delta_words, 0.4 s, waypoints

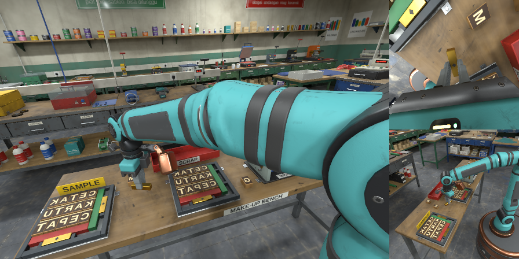R -212 427 477, 1 100 0, 13 0 99, 17. Camera 498, -2 43 90, 100 5 0

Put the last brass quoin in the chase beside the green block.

R right 92 up 29 away 25 ccw 36 close 8
